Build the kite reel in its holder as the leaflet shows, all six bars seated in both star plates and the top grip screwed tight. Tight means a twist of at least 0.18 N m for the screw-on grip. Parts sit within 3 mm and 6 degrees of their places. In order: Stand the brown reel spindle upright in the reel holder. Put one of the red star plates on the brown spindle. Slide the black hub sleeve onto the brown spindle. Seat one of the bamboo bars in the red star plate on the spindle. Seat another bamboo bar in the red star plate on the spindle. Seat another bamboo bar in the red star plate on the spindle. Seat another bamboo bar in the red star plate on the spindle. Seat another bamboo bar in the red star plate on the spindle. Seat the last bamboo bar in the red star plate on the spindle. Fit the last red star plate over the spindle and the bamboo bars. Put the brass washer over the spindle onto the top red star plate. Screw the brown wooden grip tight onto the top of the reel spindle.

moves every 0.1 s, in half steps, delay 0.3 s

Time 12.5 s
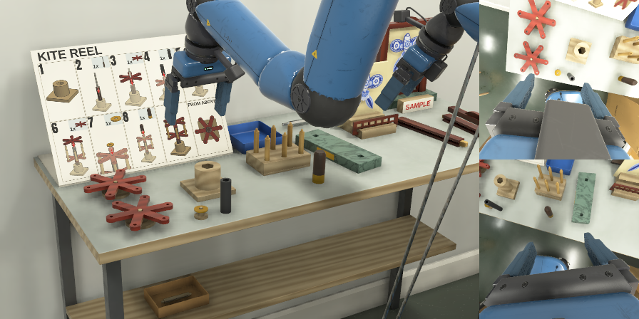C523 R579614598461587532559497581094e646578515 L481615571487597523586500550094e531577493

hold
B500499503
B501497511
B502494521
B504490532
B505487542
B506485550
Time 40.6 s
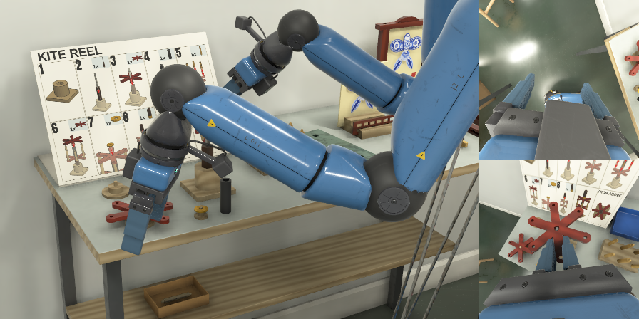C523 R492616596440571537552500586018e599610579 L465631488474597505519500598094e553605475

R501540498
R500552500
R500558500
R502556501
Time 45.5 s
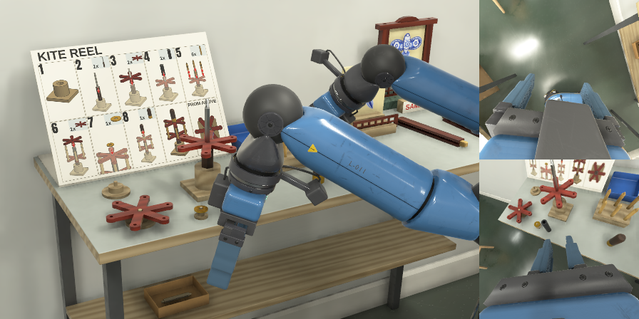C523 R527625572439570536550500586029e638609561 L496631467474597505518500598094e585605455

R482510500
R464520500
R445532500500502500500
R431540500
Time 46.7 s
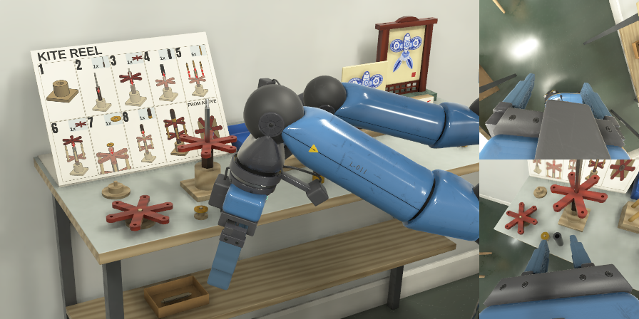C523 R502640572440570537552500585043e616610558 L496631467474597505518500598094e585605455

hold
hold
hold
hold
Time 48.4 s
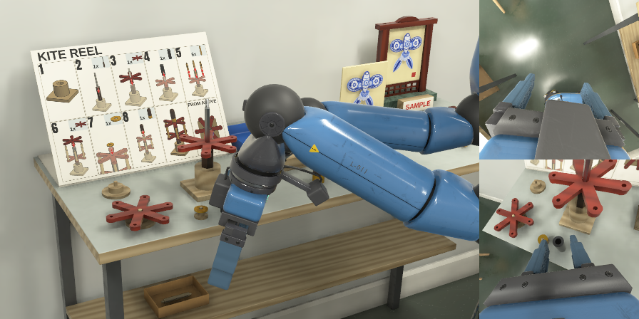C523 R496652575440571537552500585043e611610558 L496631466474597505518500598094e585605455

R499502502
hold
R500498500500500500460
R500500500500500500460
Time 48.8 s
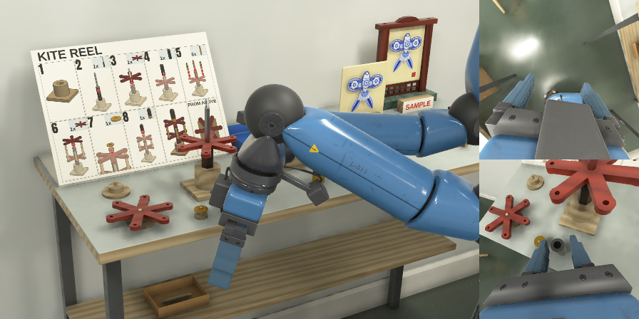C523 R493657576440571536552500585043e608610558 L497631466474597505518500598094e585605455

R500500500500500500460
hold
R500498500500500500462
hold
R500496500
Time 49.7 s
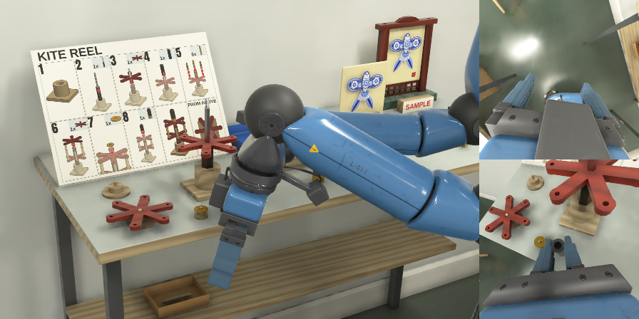C523 R493657576440571536552500585024e608610558 L496631466474597505518500598094e585605455

R498402513500506500500
R497396514500508500500
R497394516500510500500
R496394518501512498500
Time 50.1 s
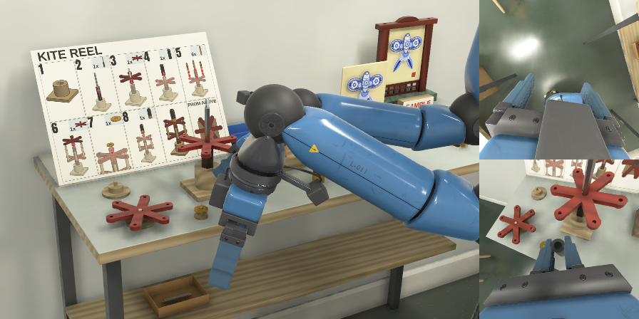C523 R493644577440571537553501585024e608610558 L496631467474597505518500598094e585605455

R497394521501512498500
R497396525500516500500
R495400533500520500500
R494414539500524500500
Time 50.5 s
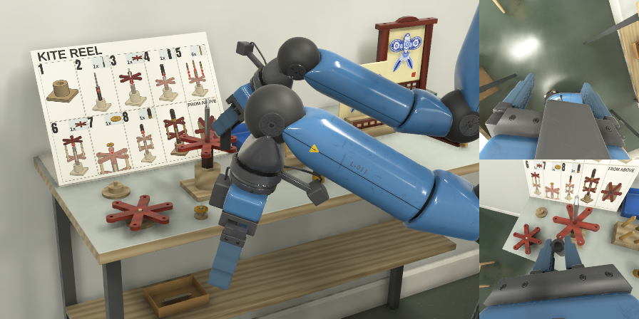C523 R493621581443571541559500581024e601608558 L497631466474597505518500598094e585605455

R495464542502526501500
R494512539502524501500
R497524525500514500500
R498512508
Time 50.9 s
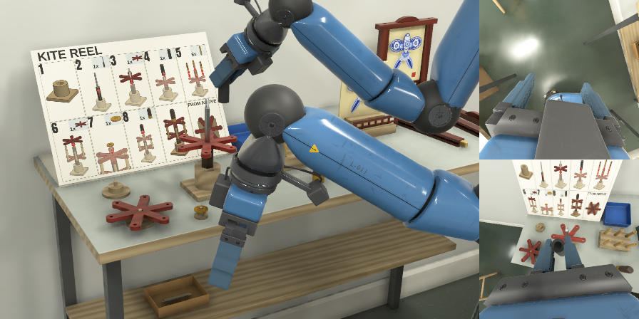C523 R492600588449571549570501572024e587604559 L497631466474597505518500598094e585605455

R501506498
R501504498
hold
R500502500
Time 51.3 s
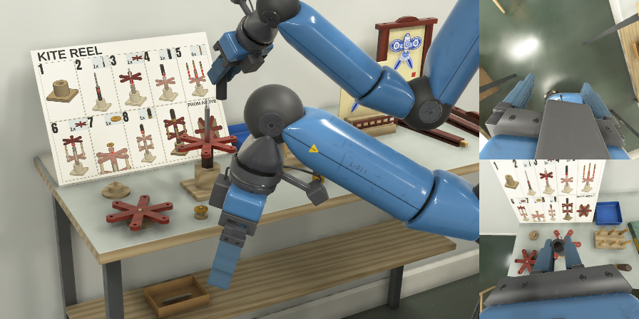C523 R491603593455571554578500563024e585603560 L496631467474597505518500598094e585605455

hold
hold
hold
hold
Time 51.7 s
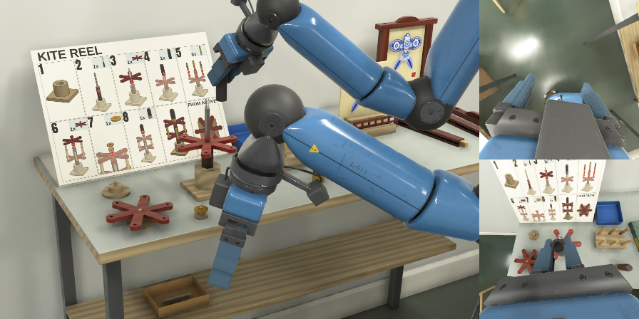C523 R491603593455571554577500563024e585603560 L496631466474597505518500598094e585605455

hold
R501498498
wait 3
R497500505
R493500510
R484500519
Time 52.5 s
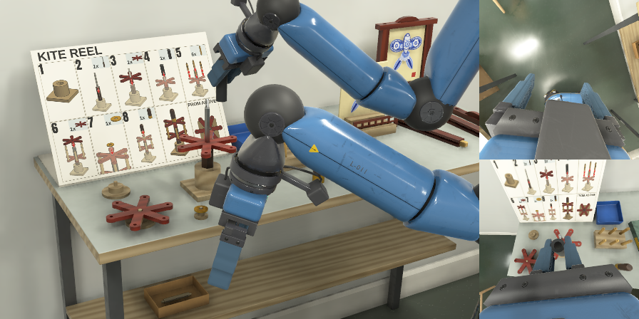C523 R491603593455571554577500563024e586603560 L496631467474597505518500598094e585605455

R478500527
R475502528
R478502527502500501500
R483500521
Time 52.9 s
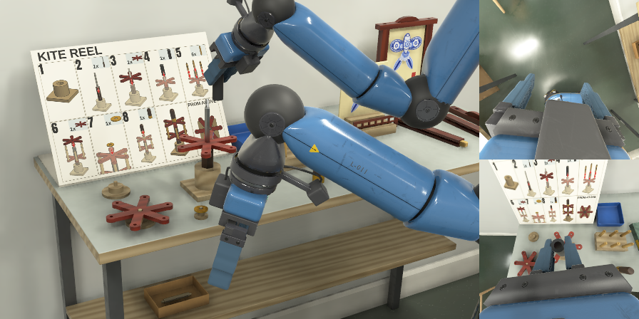C523 R488603596455571554577500563024e584603560 L497631466474597505518500598094e585605455

R489500513
R496502505
R500506500
R500510500
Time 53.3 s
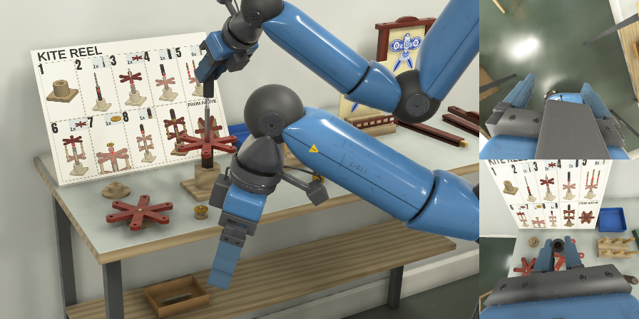C523 R484604601455571555577500563024e580601562 L496631467474597505518500598094e585605455

R500512500
R500518500
R501522498
R503520499
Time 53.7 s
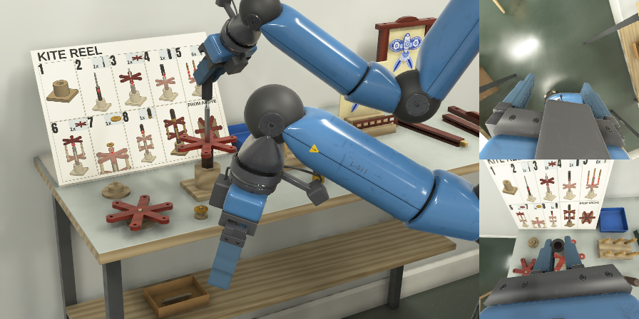C523 R484606602455570555577500563024e581601563 L497631466474597505518500598094e585605455

R502520501
R500528500
R500540500
R500548500
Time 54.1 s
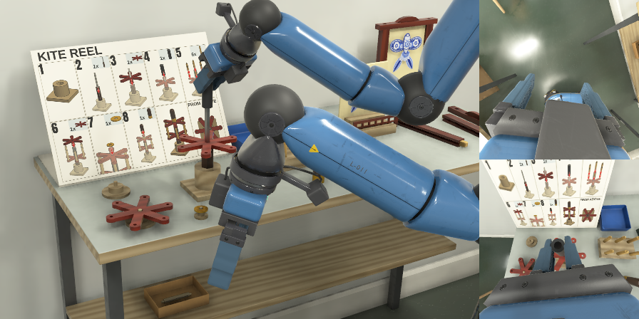C523 R484610601455570555577500563024e582602562 L496631466474597505518500598094e585605455

R503552499
R501548498
R500542500
R500530500
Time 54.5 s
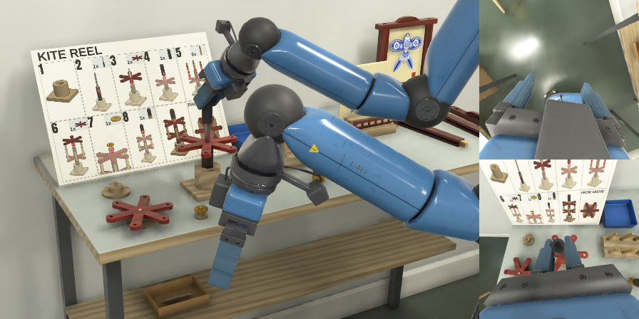C523 R484620602455571555578500563024e585603562 L496631466474597505518500598094e585605455

R502518501
R503510499
R500506500
hold
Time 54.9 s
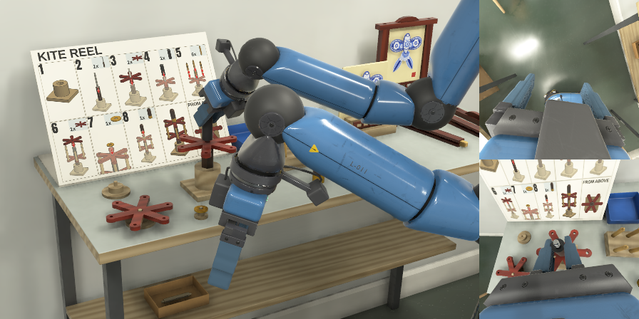C523 R484628602455570555577500563024e588604562 L496631467474597505518500598094e585605455

hold
R500500500500500500519
hold
hold
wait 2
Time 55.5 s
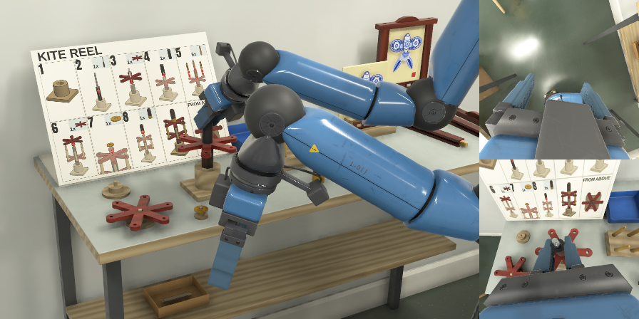C523 R484629602455570555577500563024e588604562 L497631466474597505518500598094e585605455

hold
R503498499
R505490494
R511482486
R526472479500502500500
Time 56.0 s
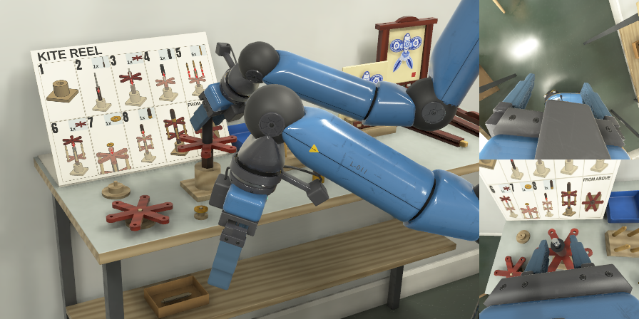C523 R484629602455570555577500563043e588604562 L496631467474597505518500598094e585605455

R539468479498502499486
R560480496497506496500
R577498515497510496500
R589512532497512496500
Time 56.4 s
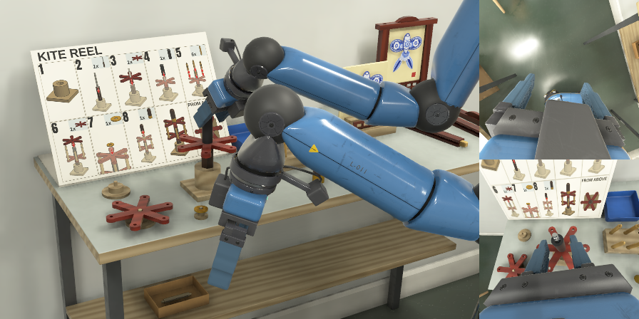C523 R487626599455570555578500563043e590605561 L496631467474597505518500598094e585605455

R594520544495512496500
R594522550495514496500
R592524554495516496500
R589524559495518496500
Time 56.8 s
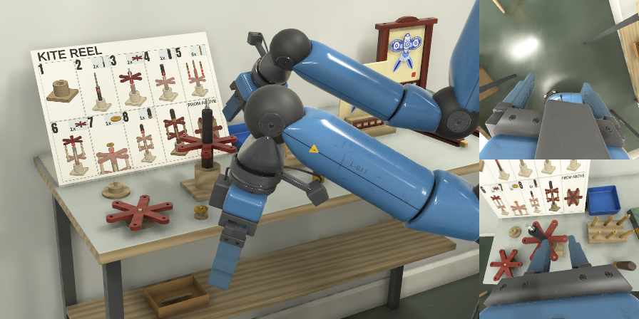C523 R503624601460573556581500558030e601608561 L496631466474597505518500598094e585605455

R585524564493518496500
R575524570493520496500
R564524574493522496500
R547520568493518496500
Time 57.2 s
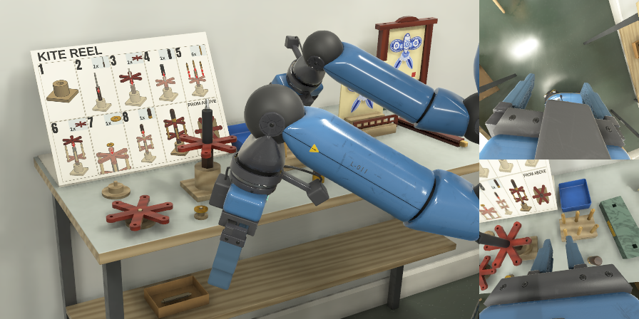C523 R523629613469576557588500548029e615610560 L497631466474597505518500598094e585605455

R527514553495514497500
R512510530
R502508510
R500504500
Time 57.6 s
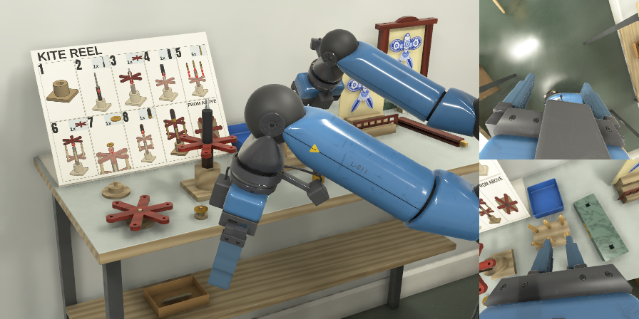C523 R537635628479580556594500535029e618610560 L497631467474597505518500598094e585605455

R500502500
hold
hold
hold
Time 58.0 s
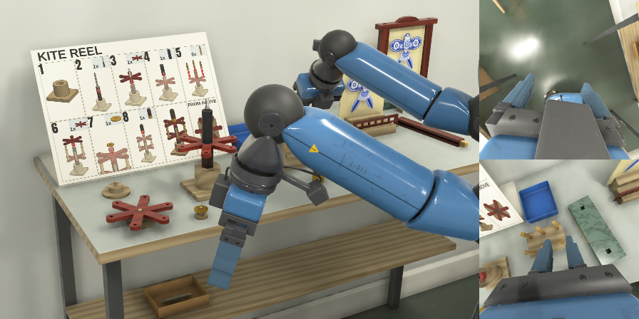C523 R539637632481581556595500532029e617610561 L496631466474597505518500598094e585605455

R498514504
R496532509
R496548513
R497554516
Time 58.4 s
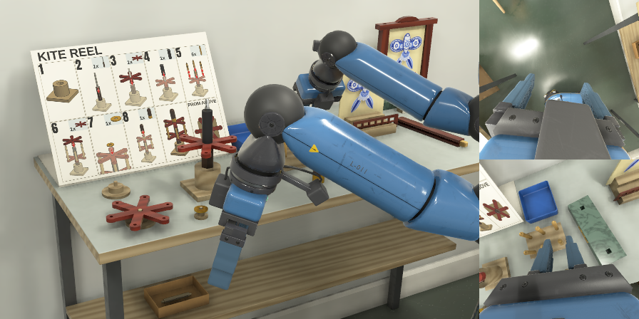C523 R539637632481581556595500532029e617610561 L496631467474597505518500598094e585605455

R496546513498500499500
R496532509
R498516504
hold
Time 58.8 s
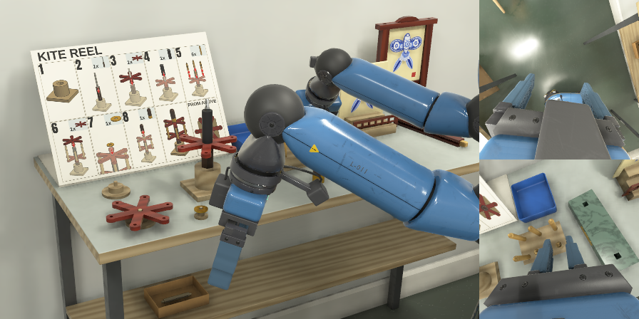C523 R538648635481581556595500532029e617610561 L497631467474597505518500598094e585605455

hold
R500498500502500501472
hold
R500500500500500500500
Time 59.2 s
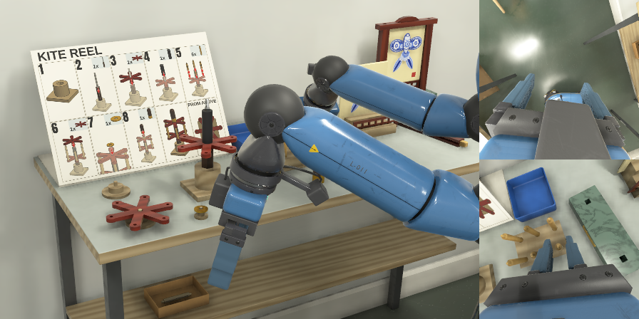C523 R537651636481581555595500532029e616610562 L496631466474597505518500598094e585605455

hold
hold
hold
R502498501
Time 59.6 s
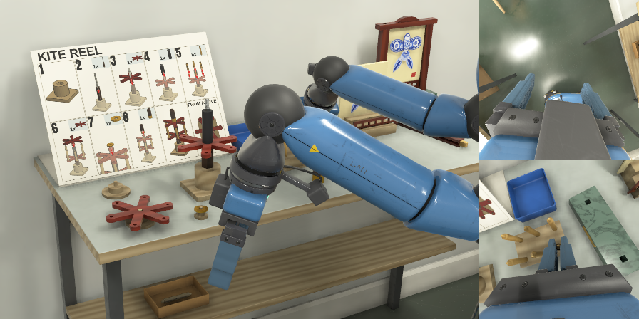C523 R537651636481581556595500532011e616610562 L496631467474597505518500598094e585605455

R502492501
R500482500
R500464500
R500448500
R496434498
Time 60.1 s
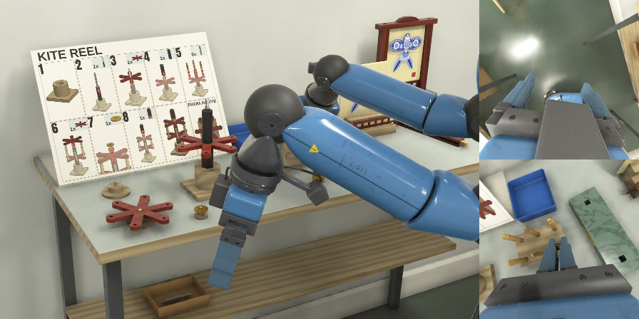C523 R537650636481581555595500532011e616610562 L496631466474597505518500598094e585605455

R491424496500498500500
R478422496500496500500
R461430494498494499500
R434454494498490499500
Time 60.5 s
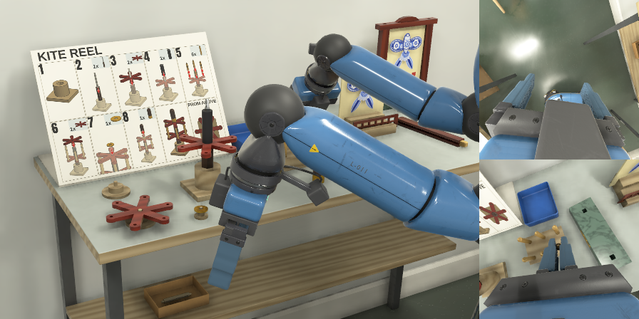C523 R537637636481581556595500533011e614610563 L497631467474597505518500598094e585605455

R411480496500486500500
R400494496500486500500
R398496495500484500500
R397496488499482502500
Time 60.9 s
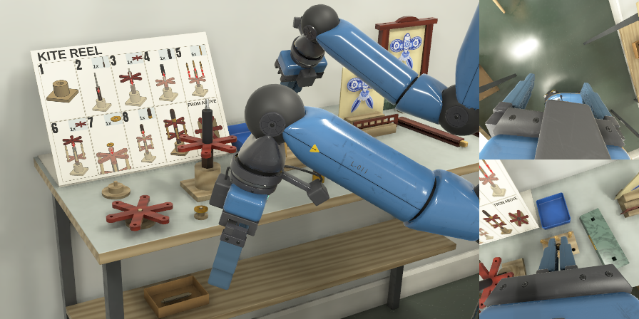C523 R525625635478581554592500538011e605609568 L497631466474597505518500598094e585605455

R399496480499482502500
R402494472502480501500
R404494464502478501500
R411494450499476502500
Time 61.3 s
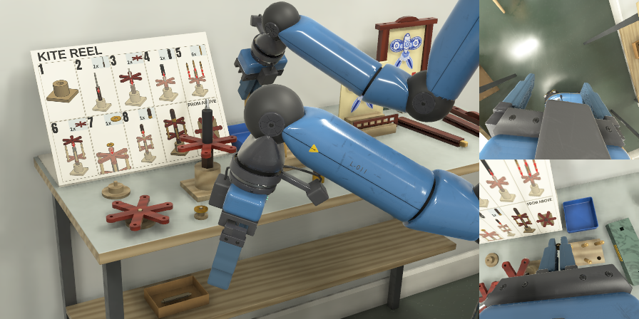C523 R503624633472581551587500549011e590604573 L496631467474597505518500598094e585605455

R421494439499474502500
R437494429499472502500
R452492425499474502500
R467492440500480500500
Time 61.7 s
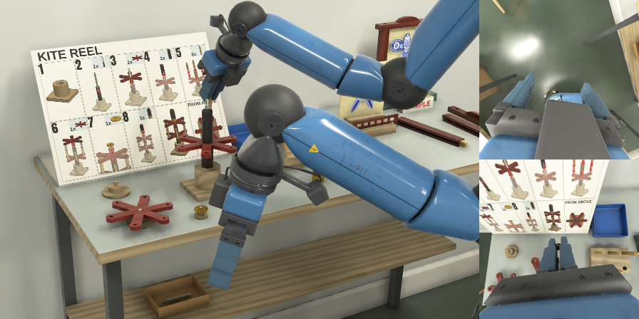C523 R482623624463581545578500563011e578598574 L496631467474597505518500598094e585605455

R481496462500486500500
R491504482
R498508495
hold
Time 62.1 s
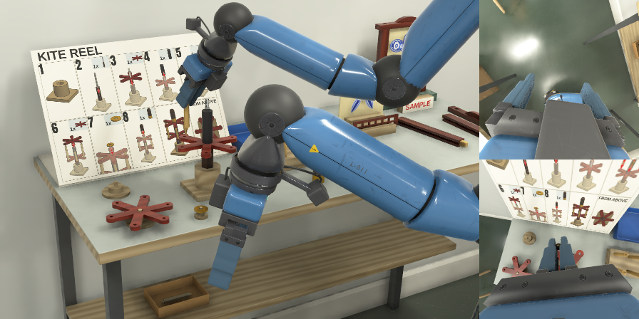C523 R472621610456581539566499575011e573596570 L497631466474597505518500598094e585605455

R502504501
hold
hold
R500500500
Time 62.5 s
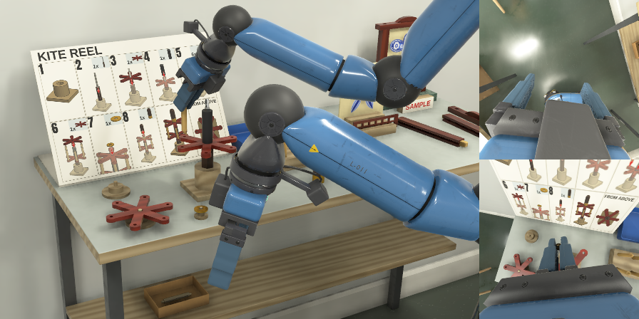C523 R472623608455581538564500577011e573596570 L496631467474597505518500598094e585605455

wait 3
R500500500
R500502500
R500504500
hold
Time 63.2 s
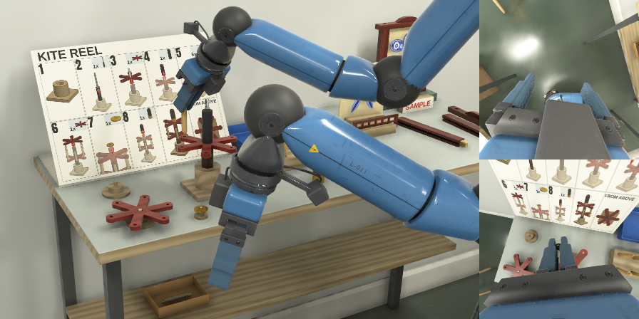C523 R472623608455581538564500576011e573596569 L496631467474597505518500598094e585605455

R502504501
R502504501
R500504500
R500504500
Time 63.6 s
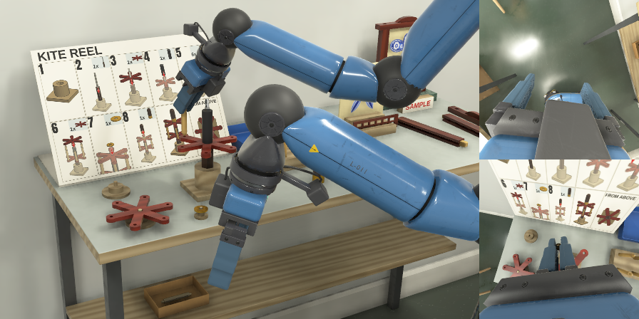C523 R471624608455581538564500577011e573596569 L496631466474597505518500598094e585605455

R500504500
R501506498
hold
R500500500
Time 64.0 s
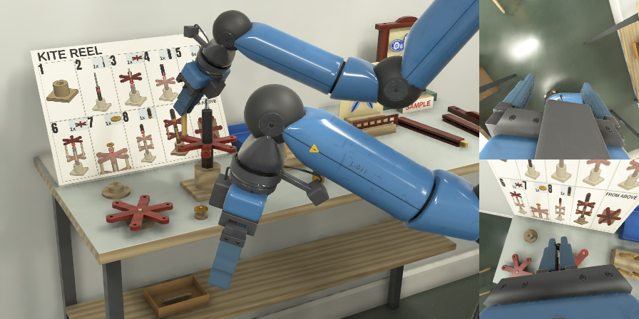C523 R472625608455581538564500576011e574597569 L496631466474597505518500598094e585605455

hold
hold
R500500500500500500518
hold
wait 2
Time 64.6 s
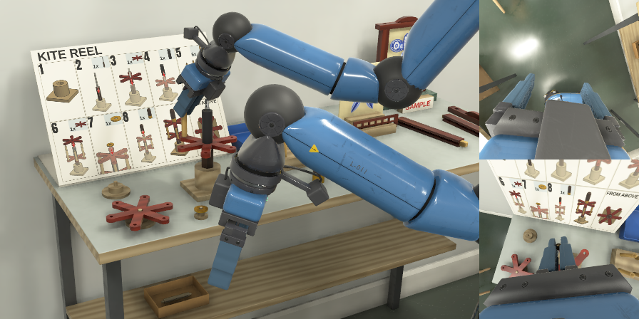C523 R471626608455581538564500576011e574597569 L496631466474597505518500598094e585605455

R503496499
R506490496
R511482492
R520466487
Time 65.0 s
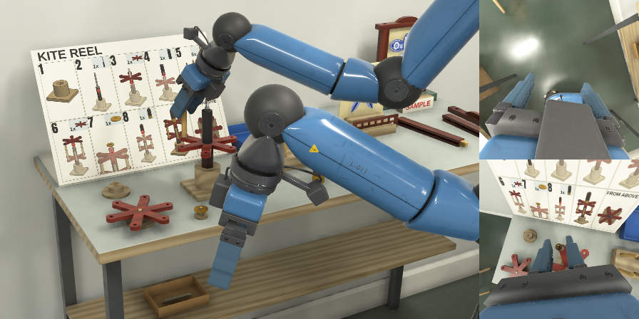C523 R471626608455581538564500576029e574597569 L496631466474597505518500598094e585605455

R527456491500502500500
R530468526502510501500
R533488560505518504500
R550506571505522504500
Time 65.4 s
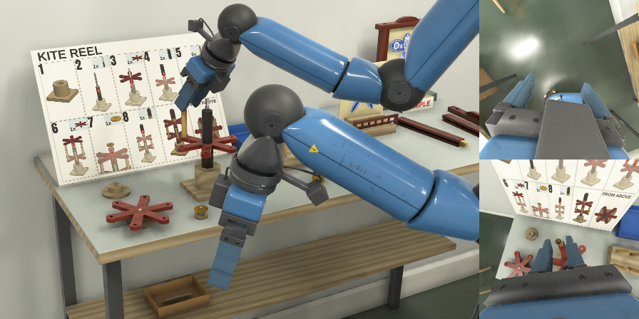C523 R475620606455581538565500576029e575598569 L496631467474597505518500598094e585605455

R570520565505522503500
R585530550505520503500
R590532535505518504500
R592534525503516504500
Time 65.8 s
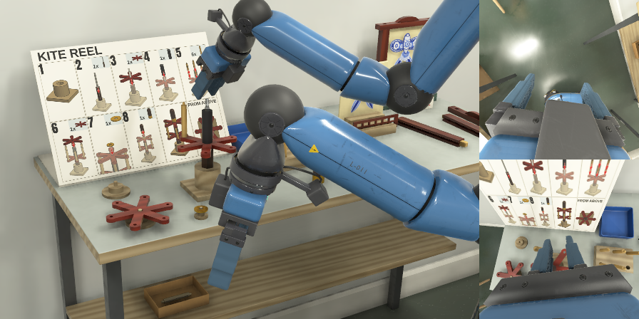C523 R484619618459579546574500567029e579600570 L496631467474597505518500598094e585605455

R595536520504514502500
R594538512504512502500
R592538507504512502500
R583532503502510501500
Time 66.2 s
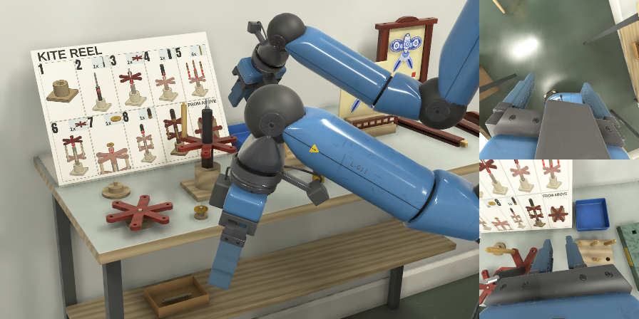C523 R504626626463576553582500557029e595606569 L497631466474597505518500598094e585605455

R571526501502508501500
R547520500502506501500
R529514501
R512508503
